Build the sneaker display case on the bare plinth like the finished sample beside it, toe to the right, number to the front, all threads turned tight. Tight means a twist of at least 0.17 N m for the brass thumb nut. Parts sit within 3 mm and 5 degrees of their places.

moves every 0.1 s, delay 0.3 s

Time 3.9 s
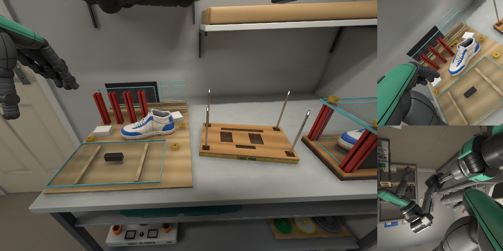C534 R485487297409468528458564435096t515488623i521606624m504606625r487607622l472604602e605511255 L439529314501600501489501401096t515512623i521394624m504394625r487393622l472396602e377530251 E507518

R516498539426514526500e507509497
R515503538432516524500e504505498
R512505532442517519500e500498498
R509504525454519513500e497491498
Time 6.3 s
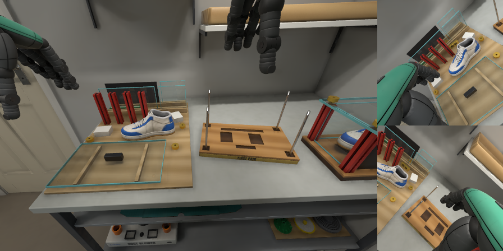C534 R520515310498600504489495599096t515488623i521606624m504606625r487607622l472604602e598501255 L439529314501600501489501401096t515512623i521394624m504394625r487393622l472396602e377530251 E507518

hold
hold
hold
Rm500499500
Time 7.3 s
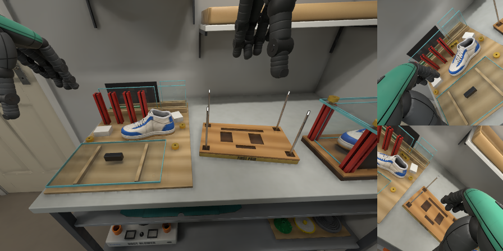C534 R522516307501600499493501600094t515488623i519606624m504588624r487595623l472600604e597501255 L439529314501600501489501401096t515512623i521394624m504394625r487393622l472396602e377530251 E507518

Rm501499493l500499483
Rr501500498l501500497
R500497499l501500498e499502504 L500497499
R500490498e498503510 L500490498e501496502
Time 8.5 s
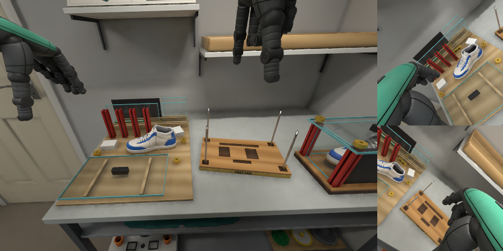C530 R522516313501600500493500600072t515488623i515605624m506544574r490540567l479538560e594511267 L439529320501600502489502401096t515512623i521394624m504394625r487393622l472396602e380535260 E507518

R500483502e495490502 L500483501e503485501
R500484502e493492504 L501483502e504486503
R500486502499501500500e493495505 L501485502e505489504
R501493502e494501506 L500492502499500501500e503494502
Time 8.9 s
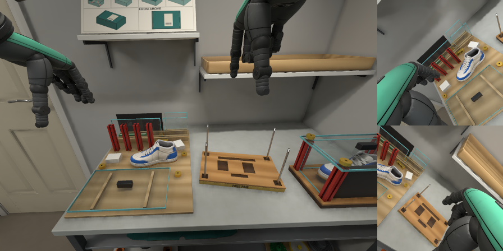C527 R523519318501600500493500600072t515488623i515605624m506544574r490540566l479539560e593517273 L440532326501600502489502401096t515512623i521394624m504394625r487393622l472396602e381539266 E507518

Re496505504 L500499501e503498502
Le501502501
L501501500500500500500
hold
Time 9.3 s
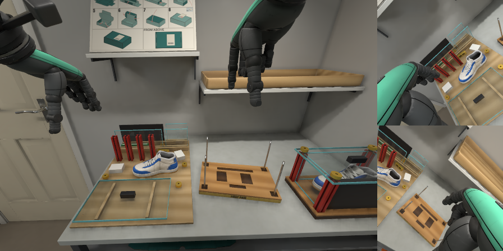C525 R524523324501600499494501600072t515488623i515605624m506544574r490540566l479539560e591524279 L441536331501600501489501401096t515512623i521394624m504394625r487393622l472396602e383544271 E507518

hold
B500501501
B503506504
B508515509
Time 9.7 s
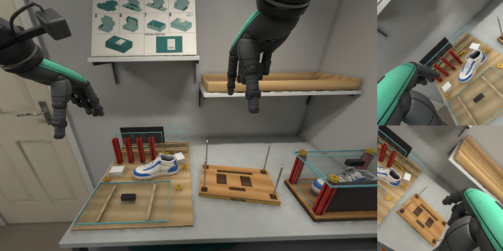C525 R524525324501600499494501600072t515488623i515605624m506544574r490540566l479539560e591526280 L441538331500600501489501401096t515512623i521394624m504394625r487393622l472396602e384545272 E507518

B514526515
B518537522
B523546527
R495500502 B526554532
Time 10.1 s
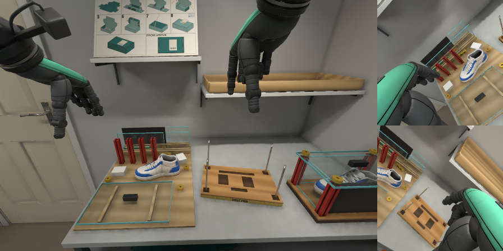C525 R524524324500600499494501600072t515488623i515605624m506544574r490540566l479539560e589527281 L441537332500600501489501401096t515512623i521394624m504394625r487393622l472396602e382545273 E507518

B529559535
B530563538
B531564539
B531565539
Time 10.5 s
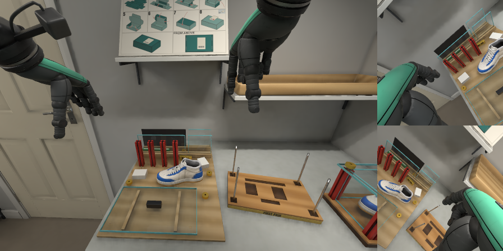C525 R524524324501600499494501600072t515488623i515605624m506544574r490540566l479539560e590526280 L441537331500600501489501401096t515512623i521394624m504394625r487393622l472396602e384545272 E507518

B530563537
B529559535
B526552531
B522544527
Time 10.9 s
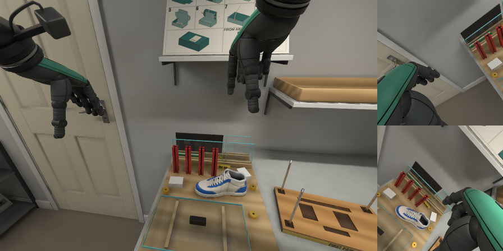C525 R524525324501600499494501600072t515488623i515605624m506544574r490540566l479539560e591526280 L441538331500600501489501401096t515512623i521394624m504394625r487393622l472396602e384545272 E507518

L503498498 B517536521
B513526516
B508515509
hold
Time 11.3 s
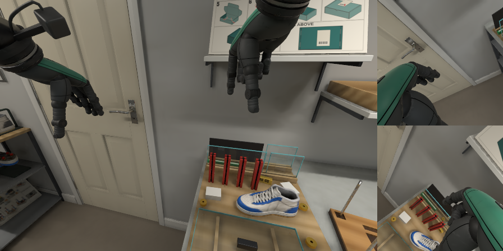C525 R524525324501600499494501600072t515488623i515605624m506544574r490540566l479539560e591526279 L441538331501600500489501401096t515512623i521394624m504394625r487393622l472396602e385545271 E507518

hold
hold
hold
hold
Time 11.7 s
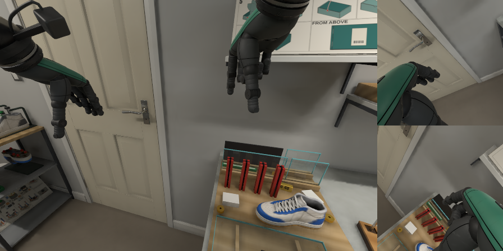C525 R524524324501600499494501600072t515488623i515605624m506544574r490540566l479539560e592526279 L441538331501600500489501401096t515512623i521394624m504394625r487393622l472396602e385545271 E507518

hold
hold
hold
hold
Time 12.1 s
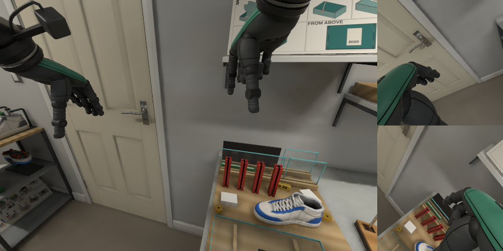C525 R524524324501600499494501600072t515488623i515605624m506544574r490540566l479539560e591526280 L441537331500600501489501401096t515512623i521394624m504394625r487393622l472396602e384545272 E507518

hold
E499500
E485503
E457507
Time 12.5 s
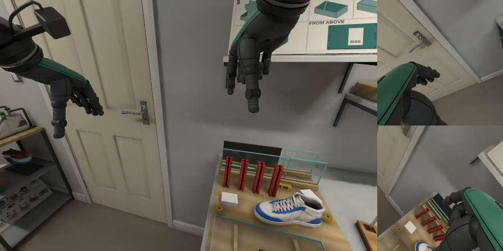C525 R524524324501600499494501600072t515488623i515605624m506544574r490540566l479539560e590526280 L441537331500600501489501401096t515512623i521394624m504394625r487393622l472396602e384545272 E507518

E421514
E388519
E368522
E364523
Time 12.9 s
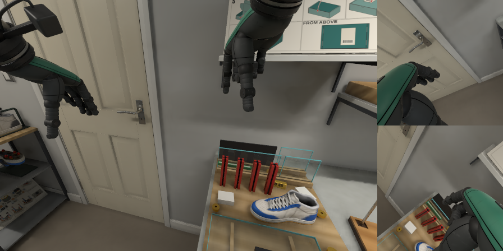C526 R520524325501600499490501599072t515488623i515605624m506544574r490540566l479539560e588526284 L436537329500600501494501400096t515512623i521394624m504394625r487393622l472396602e382545267 E504518

E379521
E409516
hold
hold
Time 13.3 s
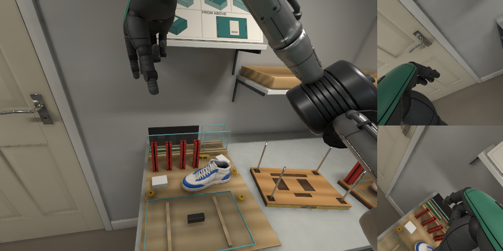C530 R473523323501600499445501584072t515488623i515605624m506544574r490540566l479539560e553525318 L398536288500600501540501408096t515512623i521394624m504394625r487393622l472396602e378544208 E476523

hold
hold
hold
hold
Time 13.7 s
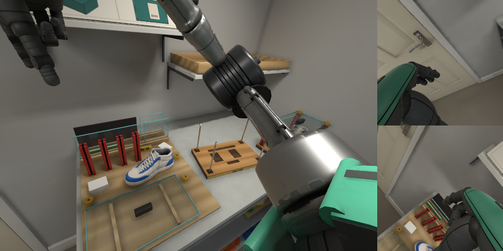C531 R446522311501600500422501563072t515488623i515605624m506544574r490540566l479539560e524524330 L384535254500600501566501425096t515512623i521394624m504394625r487393622l472396602e390543172 E459526

hold
R501505505t500504501i500491501e507500502
R502512512500501501500t500510502i500485502e517501505
R505523524499503502500t500511501i500484501e532502508
R507531534498504502500t500513500i500487500e535510511
R508538540498504502500t500510500i500488500
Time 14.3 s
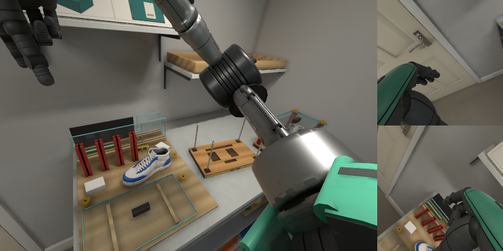C531 R445523311501600500422501562071t515488623i515603624m506544574r490540566l479539560e524524330 L384535253500600501567501425096t515512623i521394624m504394625r487393622l472396602e390543171 E458526

R507540541498503502500t500511500i500488500
R507541541498504503500t500513500i500488500
R507540541499505503500i500495500
R508540542498506504500t500510500i500495500
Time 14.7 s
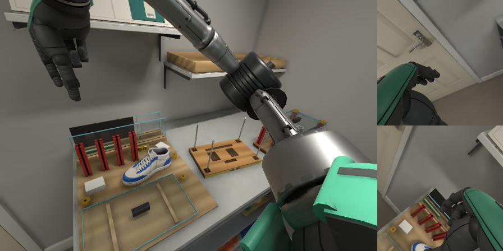C531 R447534323499600498425500566046t515503624i515584625m506544574r490540566l479539560e536528334 L384535253500600501567501425096t515512623i521394624m504394625r487393622l472396602e390543171 E458526

R509540542497508505500t500501500i500496500
R509540542496510506500t500511498i501484497m500500498r500501498l500500498
R508539542497510506500t500502500i499500500m500499500r499500500l500499500
R508540542497509505500t500506499i500497499
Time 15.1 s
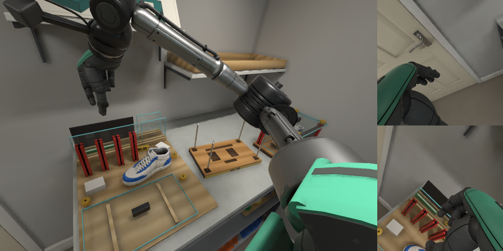C531 R450550339495600496429499570029t515516624i515574625m506544574r490540566l479539560e547539336 L384535253500600501566501425096t515512623i521394624m504394625r487393622l472396602e390543171 E458526

R507540541497507505500t500499501i499508502r500500501l500500501
R507540539498506504500m500500501
R507537537498506504500i500504501
R505530527498505503500
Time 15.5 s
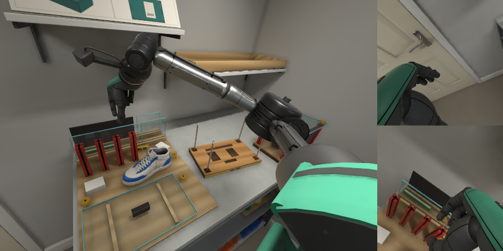C531 R453566356486599492439498579020t515521624i515568625m507543574r490540566l478539559e556547335 L384535253500600501567501425096t515512623i521394624m504394625r487393622l472396602e390543171 E458526

R503520518499505503500
R501509508
hold
hold
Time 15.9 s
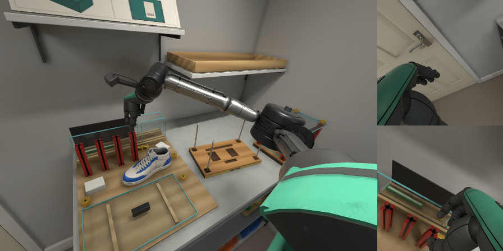C531 R455581370481597489445499584022t515521625i515572626m507543574r490540566l478539560e559552334 L384535253500600501567501425096t515512623i521394624m504394625r487393622l472396602e390543171 E458526

hold
hold
hold
hold
hold
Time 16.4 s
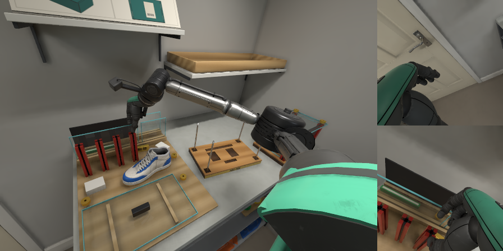C531 R455584372479597490448498585022t515521625i515572626m507543574r490540566l478539560e560553334 L384535253500600501566501425096t515512623i521394624m504394625r487393622l472396602e390543171 E458526

hold
R500506499
R500513499500500501500
R500522500
R500525500499500501500
R500522500
R501515500
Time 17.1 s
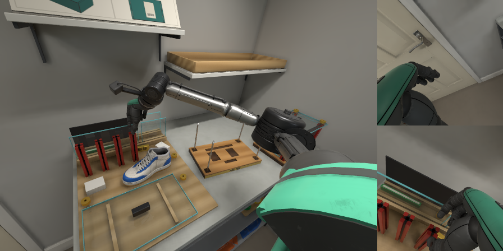C531 R455587372478597490448497585022t515521625i515572626m507543574r490540566l478539560e560554334 L384535253500600501566501425096t515512623i521394624m504394625r487393622l472396602e390543171 E458526

R501508500
hold
hold
hold
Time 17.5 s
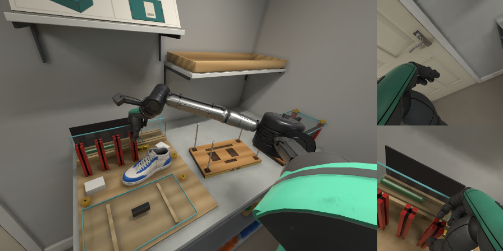C531 R455595372478597489448498585022t515521625i515572626m507543574r490540566l478539560e561557333 L384535253500600501567501425096t515512623i521394624m504394625r487393622l472396602e390543171 E458526

Rt500506500i500494500
hold
Rt500506500i500493500
Rt500505500i500493500
Rt500505500i500493500
Rt499505500i500493500
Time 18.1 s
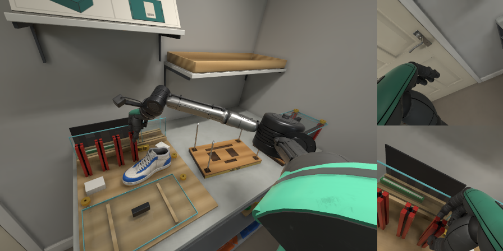C531 R455595372478597489448498585016t515525625i515568626m507543574r490540566l478539560e561557333 L384535253500600501567501425096t515512623i521394624m504394625r487393622l472396602e390543171 E458526

Rt500505499i501493498
Rt501517494i503482493m500500497r500500498l501500498
Rt503528489i505472487r500500497
Rt504534485i506469484m500500497l501500497
